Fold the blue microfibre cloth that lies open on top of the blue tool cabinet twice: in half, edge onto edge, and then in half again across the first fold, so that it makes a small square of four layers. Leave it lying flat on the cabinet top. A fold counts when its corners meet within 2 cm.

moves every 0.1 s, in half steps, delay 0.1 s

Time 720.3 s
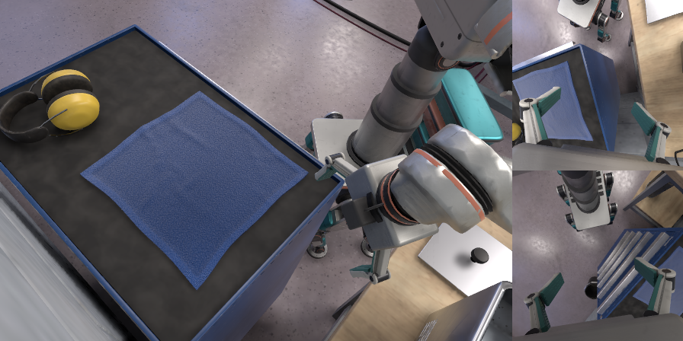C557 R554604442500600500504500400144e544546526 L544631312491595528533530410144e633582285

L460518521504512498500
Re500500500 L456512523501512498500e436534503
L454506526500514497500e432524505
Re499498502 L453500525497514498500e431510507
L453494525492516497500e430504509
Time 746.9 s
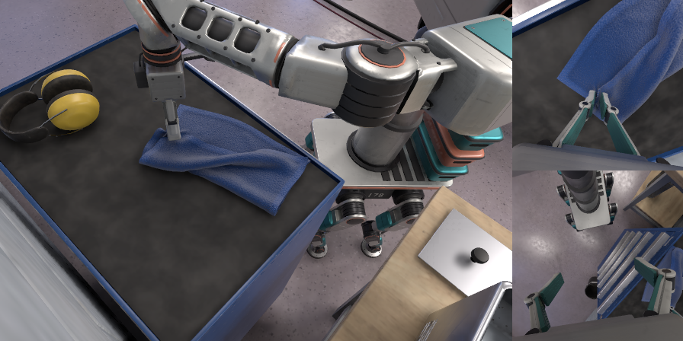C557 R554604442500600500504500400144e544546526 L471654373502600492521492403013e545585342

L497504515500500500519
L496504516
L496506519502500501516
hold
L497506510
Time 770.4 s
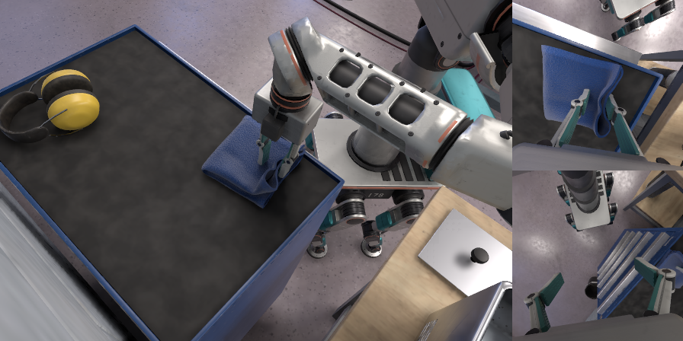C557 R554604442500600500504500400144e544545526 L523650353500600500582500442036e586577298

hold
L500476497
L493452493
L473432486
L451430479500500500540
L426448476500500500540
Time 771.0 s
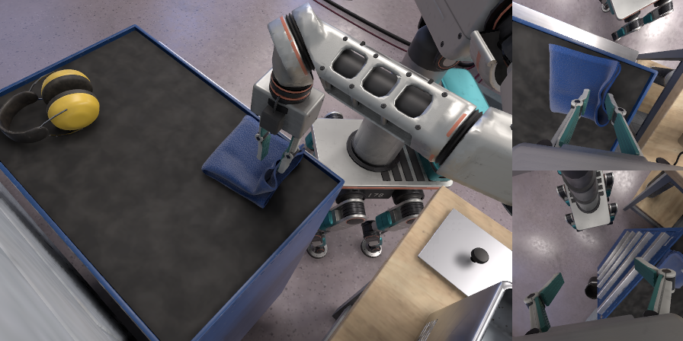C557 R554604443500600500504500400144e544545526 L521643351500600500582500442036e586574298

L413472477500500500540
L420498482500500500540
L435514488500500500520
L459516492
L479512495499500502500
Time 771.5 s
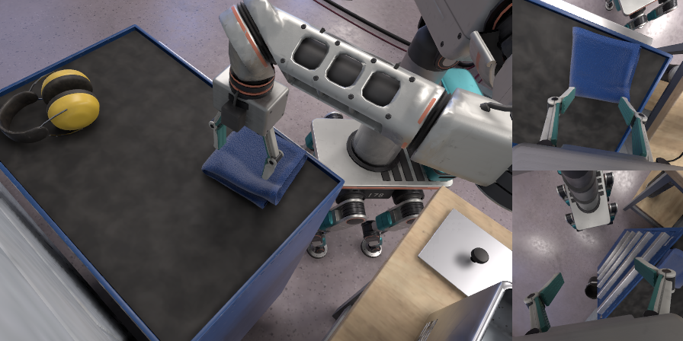C557 R554604442500600500504500400144e544545526 L506639348501600501582499442096e578572303

hold
hold
L500500500
hold
L492502511500500500460
L479506529500500500460
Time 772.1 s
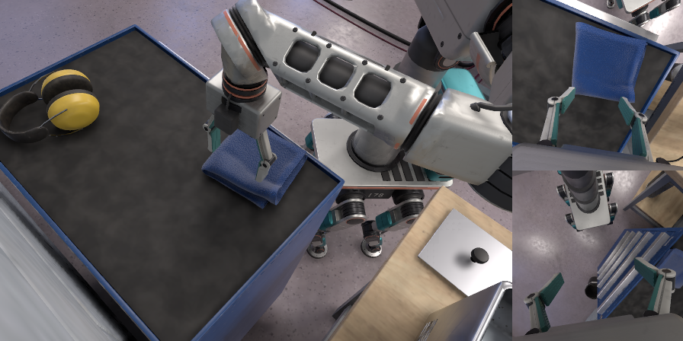C557 R554604443500600500504500400144e544545526 L504640347501600500582500442096e576573304

L467518546500500500460
L462538554500500500460
L466552547500500500460
L478556531500500500460
L488544516500500503473
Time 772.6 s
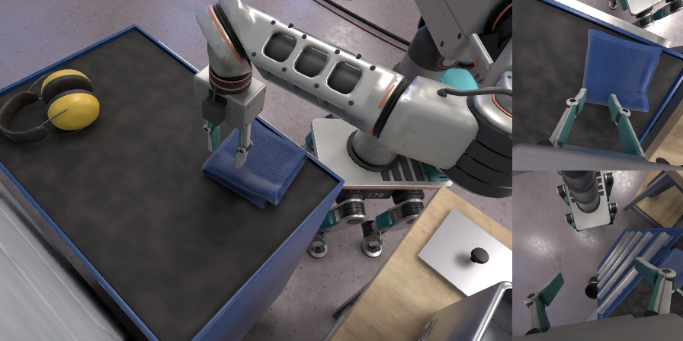C557 R554604443500600500504500400144e544545526 L499643354501600500582499442049e569574310

L495526507
L495510504
L491502506500500500500
L487500508
L485500511
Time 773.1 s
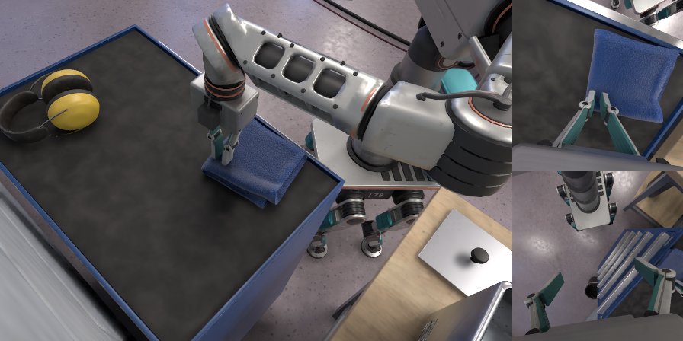C557 R554604443500600500504500400144e544545526 L497650357500600500582500442013e567577312

L487500511
hold
L495494504
L497482500
L497468500
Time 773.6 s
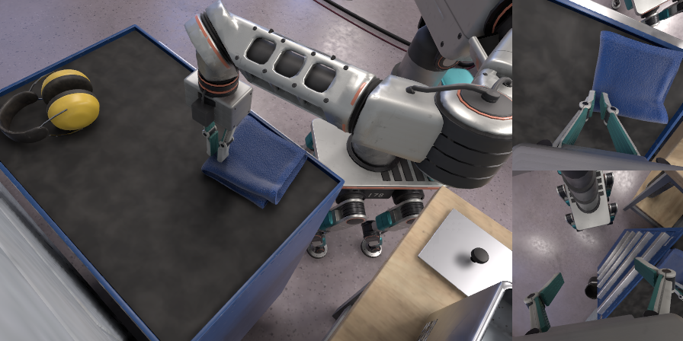C557 R554604443500600500504500400144e544545526 L494650359501600500582499442013e565576314

L500456500
L500460500
L500472500
hold
hold
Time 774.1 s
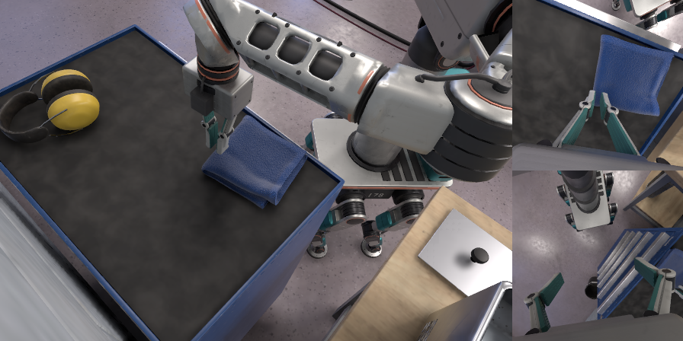C557 R554604443500600500504500400144e544545526 L494643359500600500582500442013e565573314

hold
L507516490
L511534481
L514548478
L509548484
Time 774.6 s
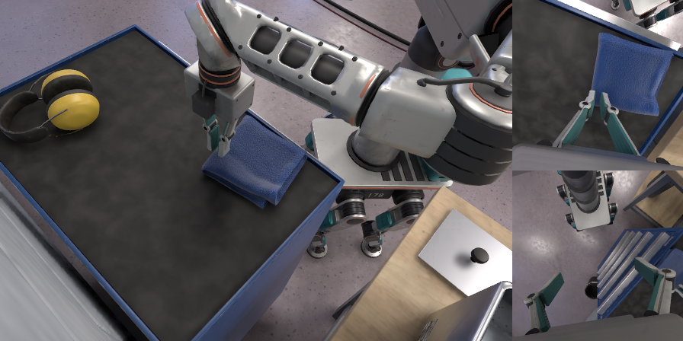C557 R554604443500600500504500400144e544545526 L495646357501600500582499442013e566574313

L505534493
L500518500
L495506504
L490502507
L486500510
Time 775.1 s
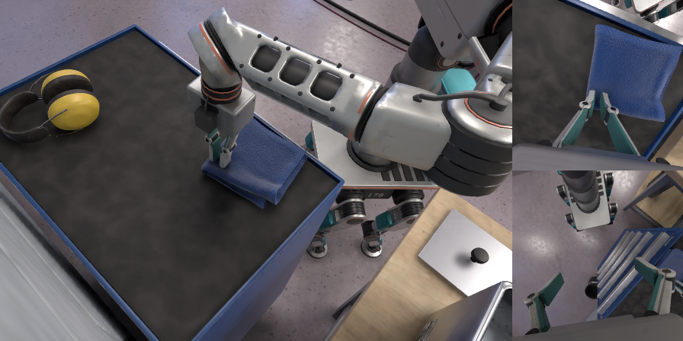C557 R554604443500600500504500400144e544545526 L496651356501600500582499442013e567577312

L485500511
hold
hold
hold
hold
L507472493
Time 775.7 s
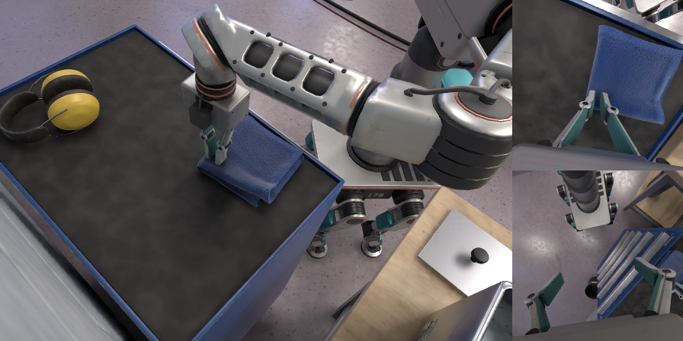C557 R554604442500600500504500400144e544545526 L494651358501600500582499442012e565577314

L518446481500500500540
L543434454500500500540
L565450433500500500540
L570496427500500500540
L563540437500500500518
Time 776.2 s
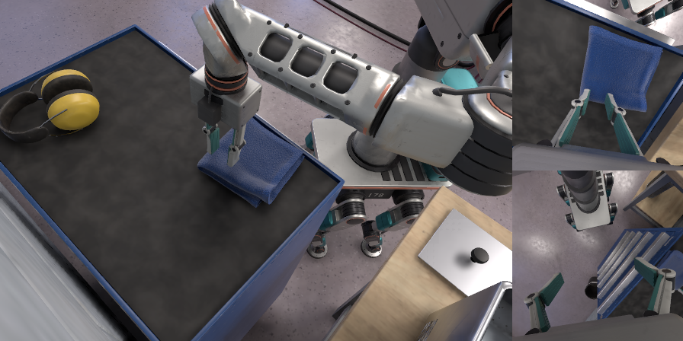C557 R554604443500600500504500400144e544546526 L499643352500600500582500442049e571574309

L543564457
L525564476
L510544490
hold
hold
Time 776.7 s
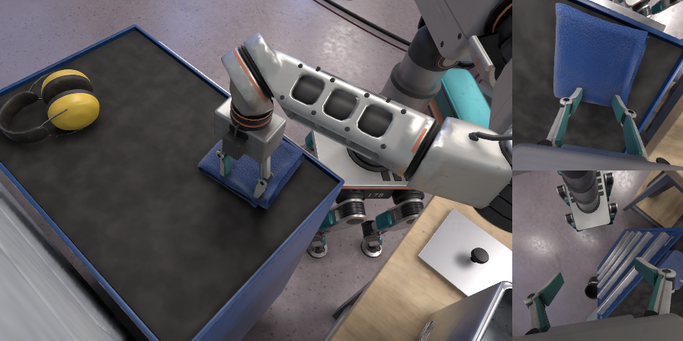C557 R554604442500600500504500400144e544546526 L507651343500600500582500442067e580579301

hold
L501474491
L503442482501504498540
L505416459500520500540
L505410437500542500540
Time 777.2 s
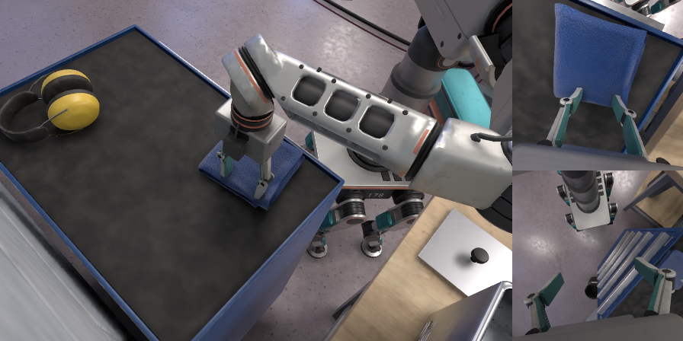C557 R554604442500600500504500400144e544546526 L507651343500600500582500442067e580578301

L507424414500564500540
L506442399498578499500
L508458390498584499500
L508466385498586499500
L510470384498588499500
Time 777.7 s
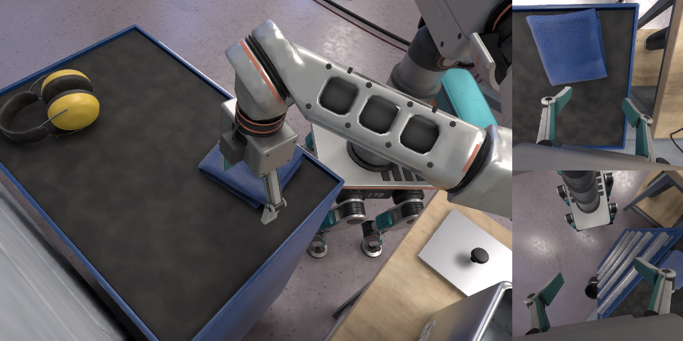C557 R554604443500600500504500400144e544546526 L509635328500600500557500417109e587576297

L511472385500588500500
L510470394500582500500
L508468407498572499500
L505476437498550499500
hold
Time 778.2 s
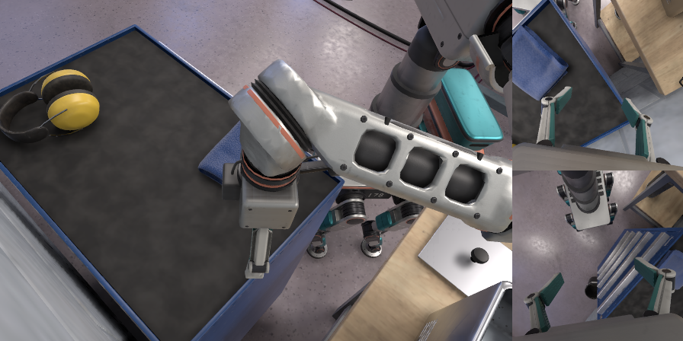C557 R554604442500600500504500400144e544546526 L510628304500600501496501400109e593579294

hold
hold
hold
L500500500
L505504513500490503460
L515512538504472505460
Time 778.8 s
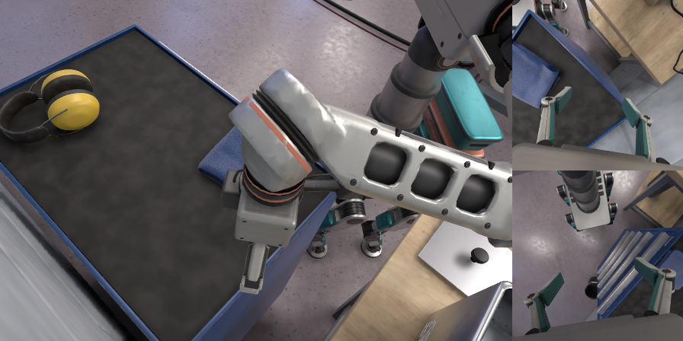C557 R554604442500600500504500400144e544545526 L511627300501600500484500401109e593579294

L528518564507452510460
L539522587512438511460
L542524599515430513460
L545526606519426511469
L545526609520424510500
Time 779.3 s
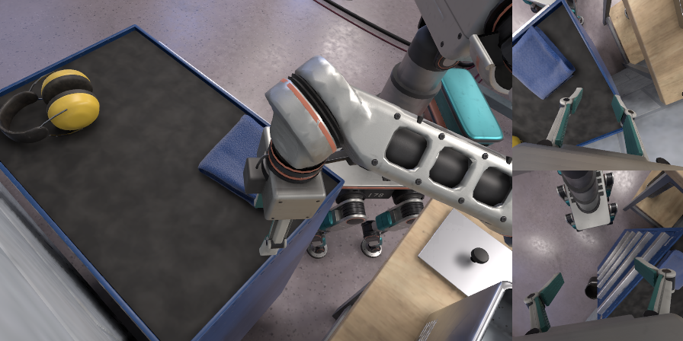C557 R554604443500600500504500400144e544546526 L516630312494600503515504401058e601581290

L545526609523424509500
L545530609524424507500
L545534606525424506500
L540540595525432503500
L533546578522446504500
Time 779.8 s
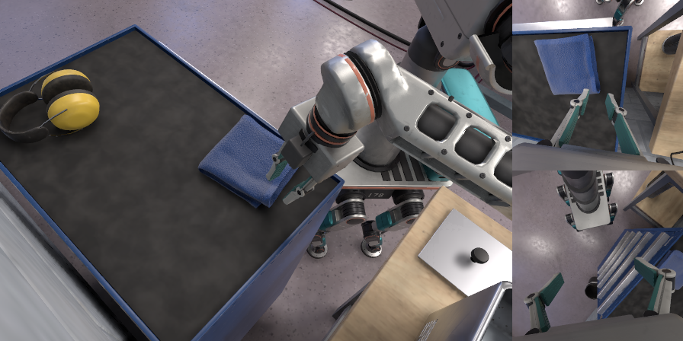C557 R554604443500600500504500400144e544546526 L525636334483598511562520424038e610584287

L523540554516464502500
L515528530509480501500
hold
hold
hold
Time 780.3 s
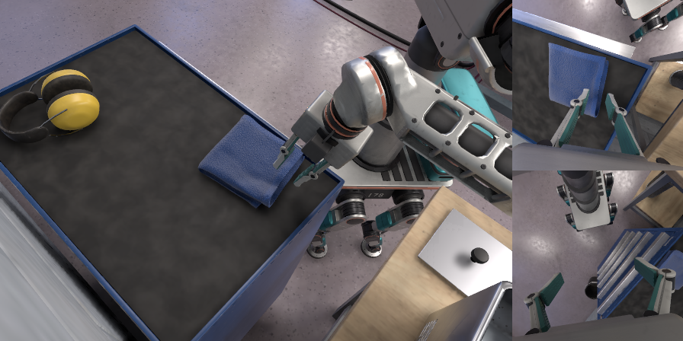C557 R554604442500600500504500400144e544545526 L530642344478596515578527444038e614586287

L500500500
L500504500
L496526502
L493550503
L493560503
L493554503
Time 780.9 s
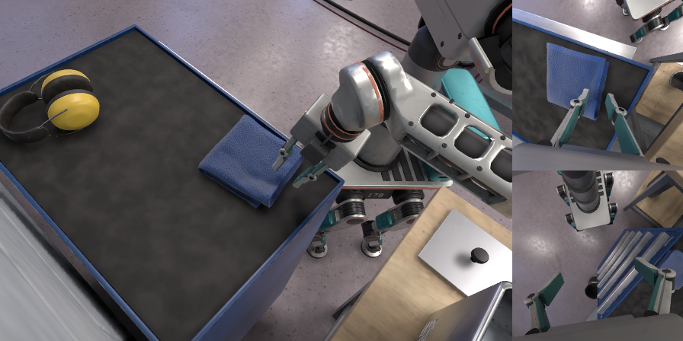C557 R554604443500600500504500400144e544545526 L529644345478596516579527445038e613586287

L495534504
L493516507500500500491
L490502507498500499500
Re500502500 L490496507498500496483e477488505
L491496506494500491500
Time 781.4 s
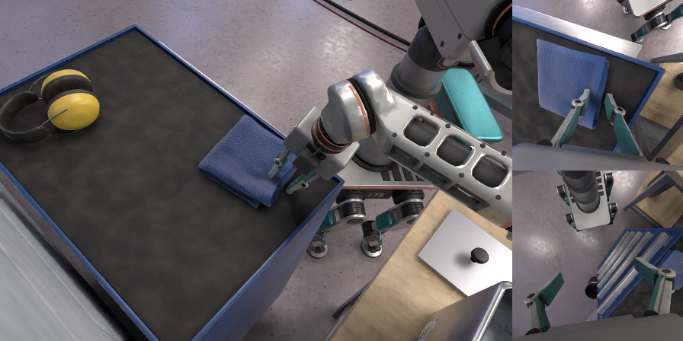C557 R554604443500600500504500400144e544545526 L528653346478596515579527445029e611587287

L495496504491500489500
L496498502493500490500
L497498500
hold
hold
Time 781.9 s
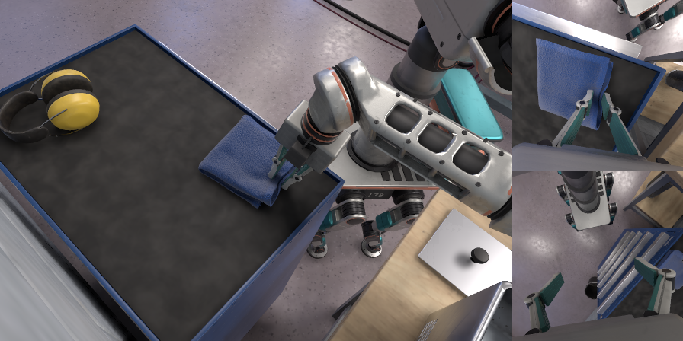C557 R554604443500600500504500400144e544546526 L527652346484598512580520444021e605585289

hold
hold
L498498503500500500490
L495498504500500500490
L495498504500500500490
L496498502500500500494
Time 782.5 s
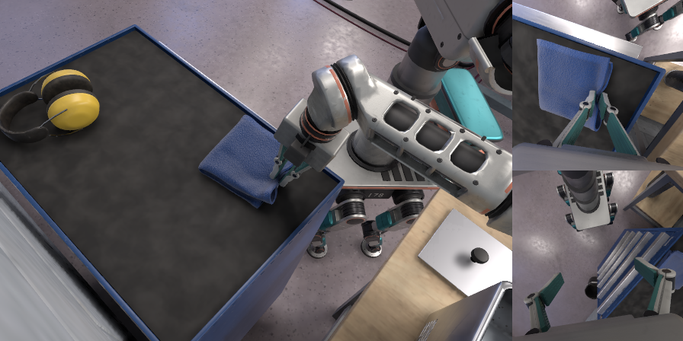C557 R554604442500600500504500400144e544546526 L526652347484598511580520444011e604585289

L500500500500500500495
L500500500
hold
hold
L500500500500500500490
hold
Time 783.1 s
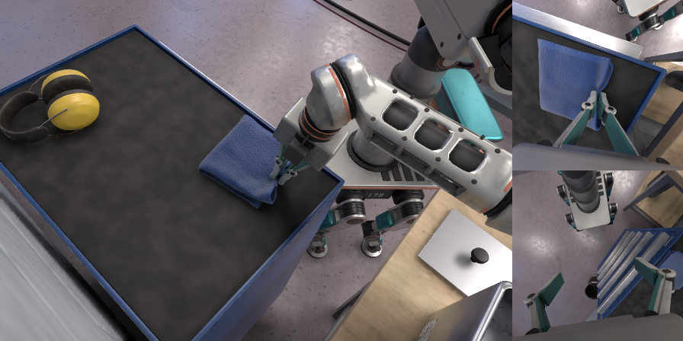C557 R554604443500600500504500400144e544546526 L526651347484598511580520444004e604585289

hold
hold
L485478511496500495500
L468454521493500490500
L446426538489500485500
L431412549487500481500
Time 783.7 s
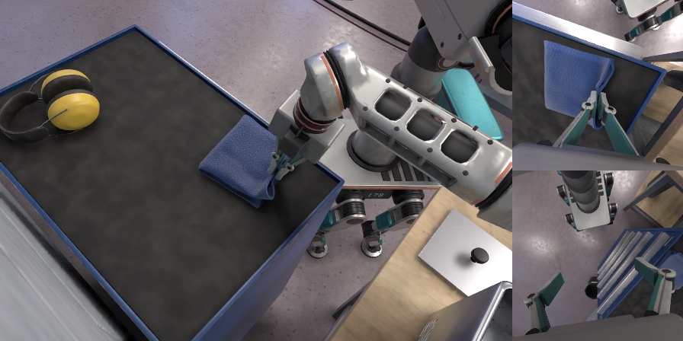C557 R554604442500600500504500400144e544546526 L524649348486598510581518443004e600583290

L419404558485500480500
L414404561485500480500
L412408565488500486500
L413412563493500493500
L422424557
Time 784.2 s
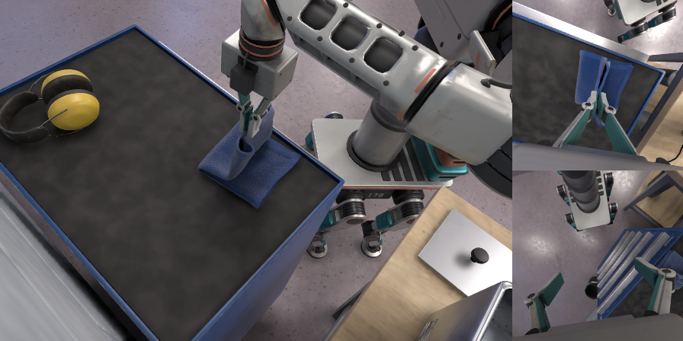C557 R554604442500600500504500400144e544546526 L509631359499600501582501443004e575569306

L435438547
L458462531
hold
hold
hold
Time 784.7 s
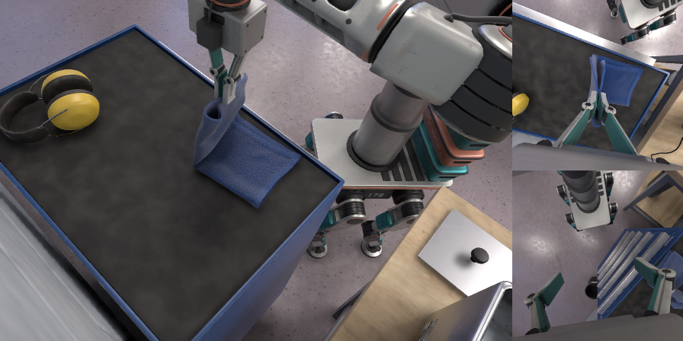C557 R554604443500600500504500400144e544546526 L497619368501600500582500443004e565562319

hold
hold
hold
L500500500
hold
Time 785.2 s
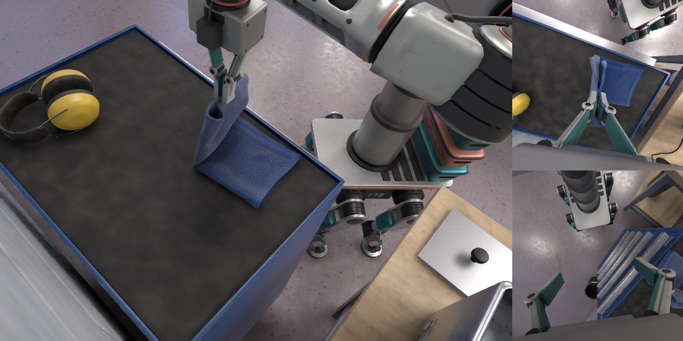C557 R554604443500600500504500400144e544546526 L497619368500600500582500443004e565562319

hold
hold
hold
hold
hold
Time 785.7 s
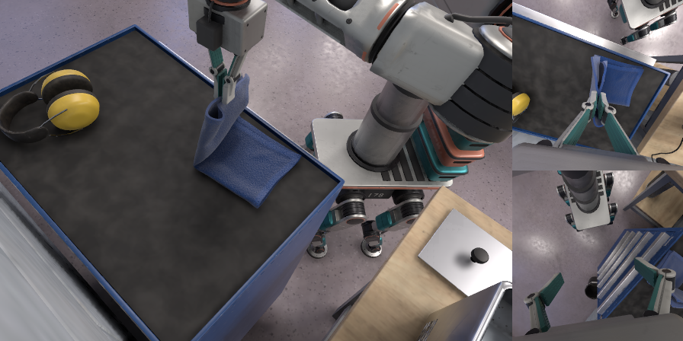C557 R554604442500600500504500400144e544546526 L497619368500600500582500443004e565562319

hold
hold
hold
hold
hold
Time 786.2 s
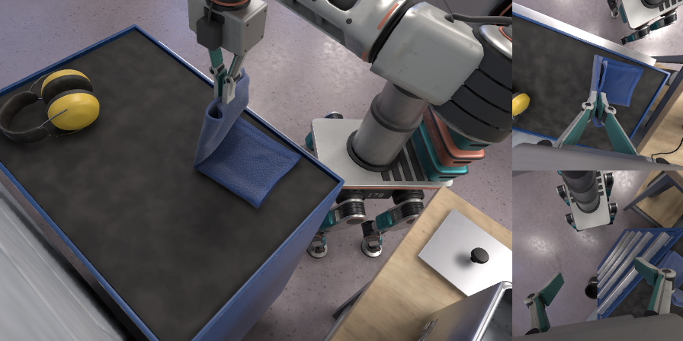C557 R554604442500600500504500400144e544546526 L496619368500600500582500443004e565562319

hold
hold
hold
hold
L520516485
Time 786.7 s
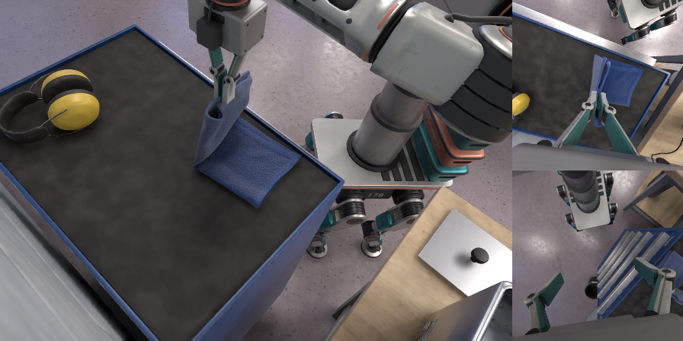C557 R554604442500600500504500400144e544546526 L496619368500600500582500443004e565562319

L541536470
L564562452
L578580443
L582594441
L584600442500500497500
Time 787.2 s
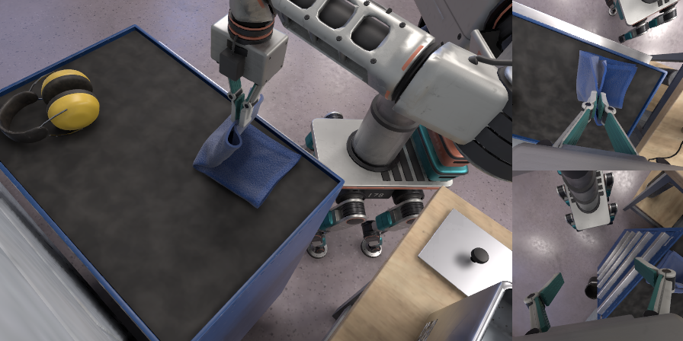C557 R554604442500600500504500400144e544546526 L505627362499600500582501443004e571566310

L577600447
L569594451
L554576462
L540558472
L523534485
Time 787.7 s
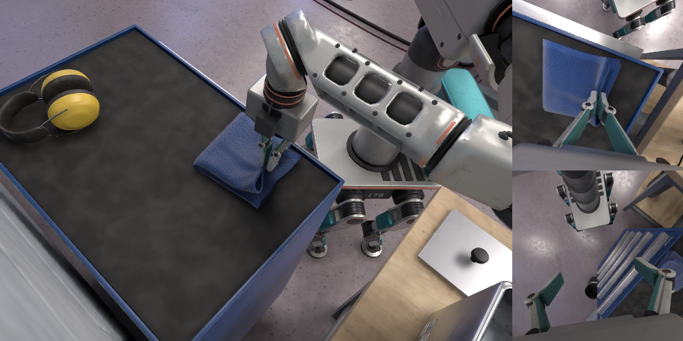C557 R554604442500600500504500400144e544546526 L519646351500600500582500443004e585577298

hold
L504506498
hold
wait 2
L500500500500500500526
hold
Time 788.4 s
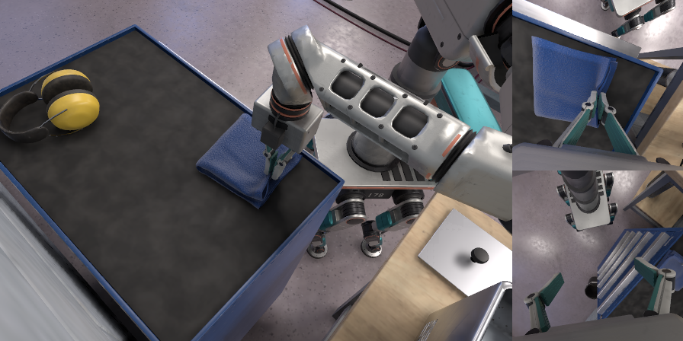C557 R554604442500600500504500400144e544546526 L522650349500600500582500443004e587580296

hold
hold
hold
hold
L503484500
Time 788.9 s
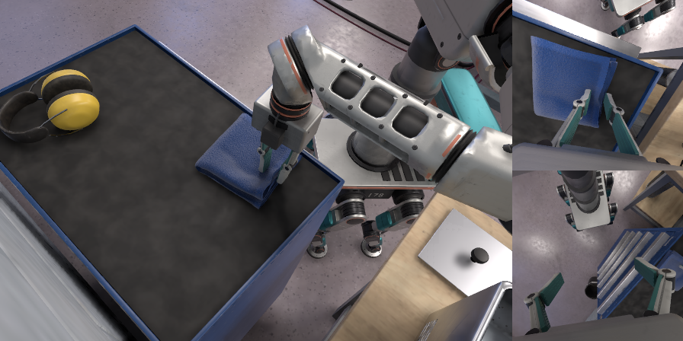C557 R554604443500600500504500400144e544546526 L522650349500600500582500443030e587580296

L508456496
L515420496500500500540
L525392496
L532382501
L532388501
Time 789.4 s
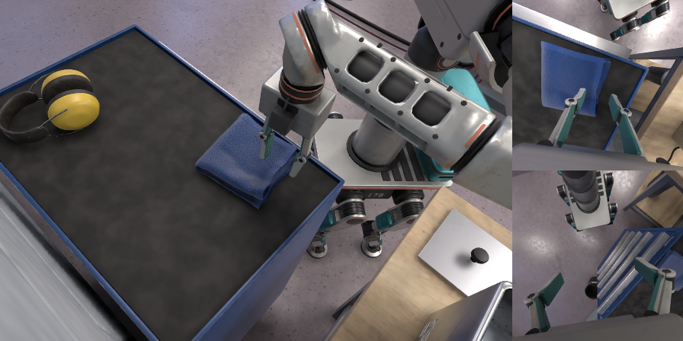C557 R554604442500600500504500400144e544546526 L525638349500600500582500443066e590576296

L526412501
hold
L507476500
hold
hold
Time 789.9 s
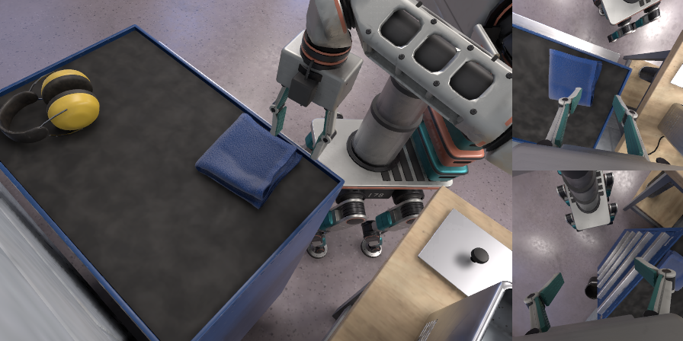C557 R554604443500600500504500400144e544546526 L529624349500600500582500443070e593570295

L500500500
L500506500502500501464
L497528500506500509500
L493558500512500518500
L490586497519500526500
L485600497522500531500
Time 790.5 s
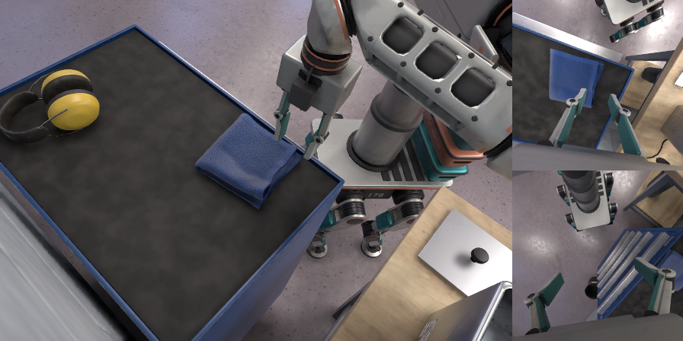C557 R554604443500600500504500400144e544546526 L529626349498600502582502443050e595572294

L485602497521500530500
L486596500516500526500
L490580500512500518500
L492562501506500509494
L494538501
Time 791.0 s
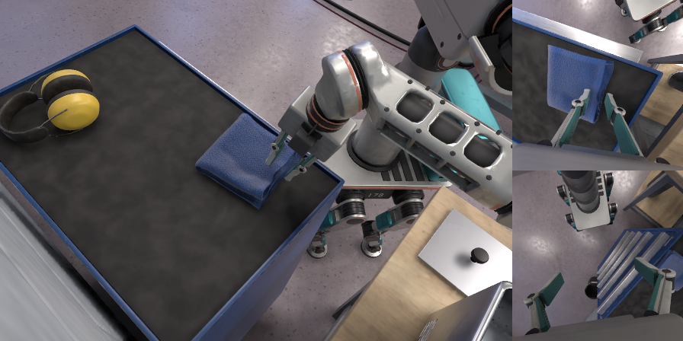C557 R554604442500600500504500400144e544546526 L526645349481597514580524444034e606585288

L493520503500500503489
L494510505
L494504505500500500495
L495502504
L495500504500500500497
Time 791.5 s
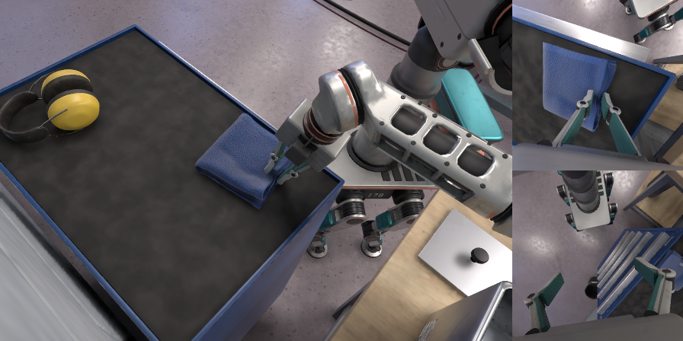C557 R554604442500600500504500400144e544546526 L525652349477596516579527445018e607586288

L495500504
hold
hold
L497500500
hold
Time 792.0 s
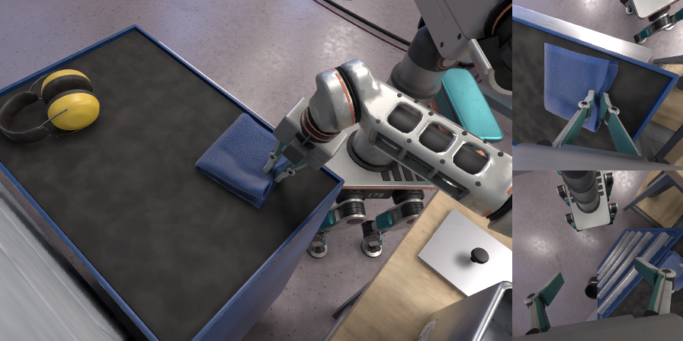C557 R554604443500600500504500400144e544546526 L524652350477596516579527445015e605586289

hold
L500500500
hold
L500500500500500500492
L499498502500500500492
L499498502500500500492
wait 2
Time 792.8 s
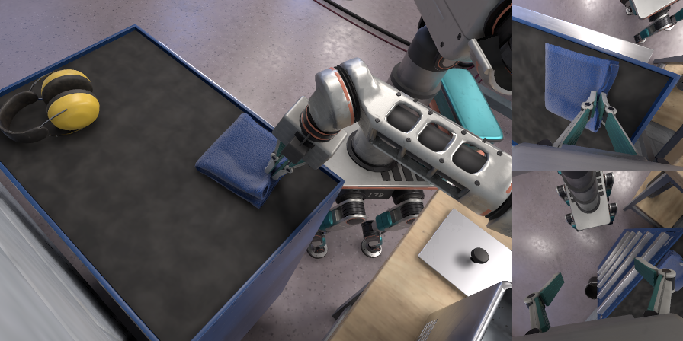C557 R554604443500600500504500400144e544546526 L523652350477596516579527445006e605586289

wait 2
L486478510496500495500
L470452521493500490500e435464525
L451424534488500482500
L437408543485500477500
L428400552483500476500
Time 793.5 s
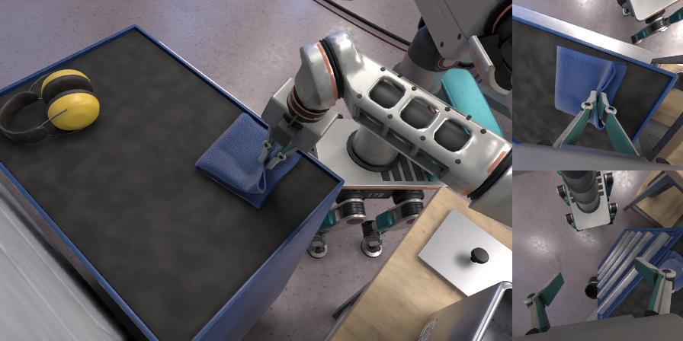C557 R554604442500600500504500400144e544546526 L519644353484598512580520444006e597582291

L423400556483500476500
L422404557484500478500
L423412556486500482500
L433428548
L450448535
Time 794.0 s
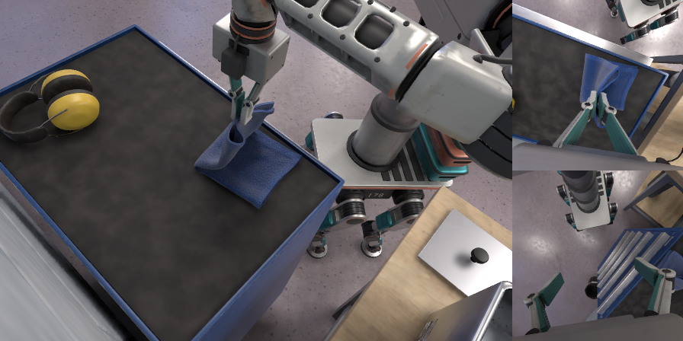C557 R554604443500600500504500400144e544546526 L503625364499600501582501443006e572566310

L481478513
L510504493
L539532474
L558552460
L569568451
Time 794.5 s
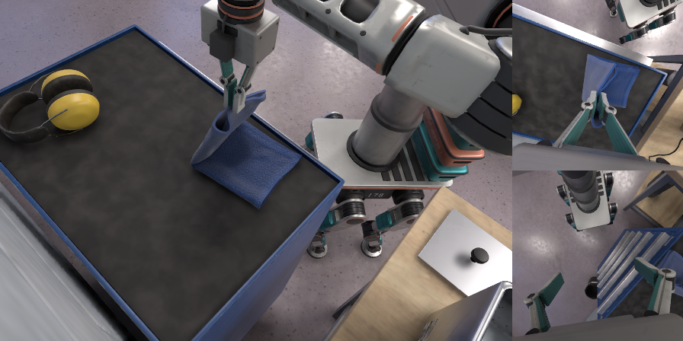C557 R554604443500600500504500400144e544546526 L502623365500600500582500443006e568562315

L574578448
L576586446
L573590449
L567586455
L558578460
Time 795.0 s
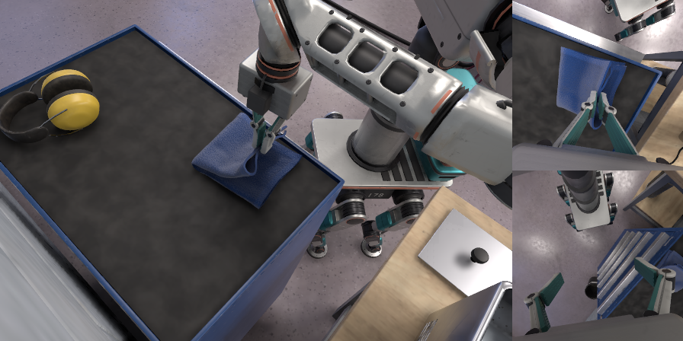C557 R554604443500600500504500400144e544546526 L515638356500600500582500443006e581571302

L547562469
L534546477
L519526487
L509512494
hold
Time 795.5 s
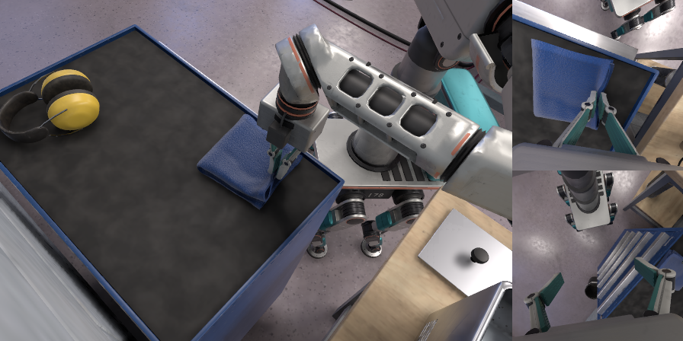C557 R554604442500600500504500400144e544546526 L525650349500600500582500443006e589578296

hold
hold
L504500498500500500515
L506498495
L507486493
L506470495
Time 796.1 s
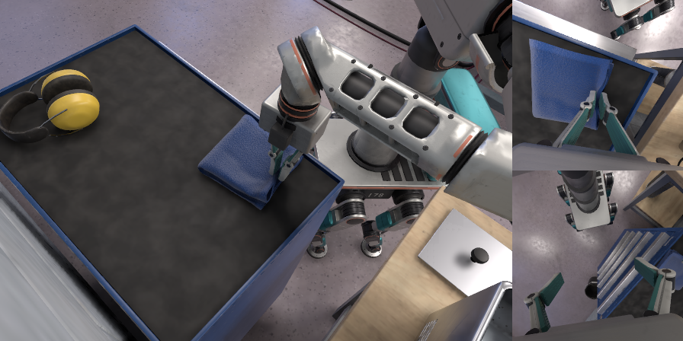C557 R554604443500600500504500400144e544546526 L525650349500600500582500443017e590579295

L505454496
L504448498500506500530
L504456498498530499500
L501470498498558499540
L501482498500580497530
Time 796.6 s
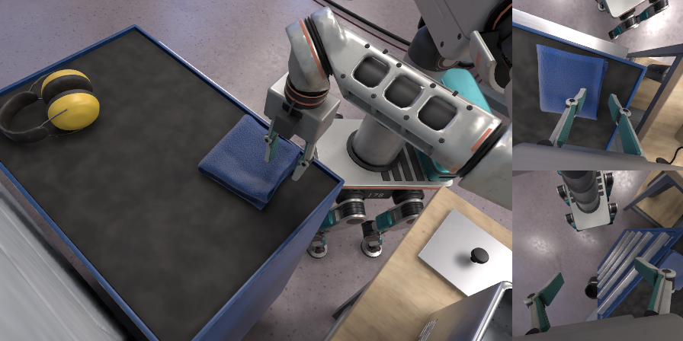C557 R554604443500600500504500400144e544546526 L527642348500600500577500436055e592576295

L500488500501590498540
L500490500500592500530
L500490500500592500540
L500490500500594500500
L500488500500594500500
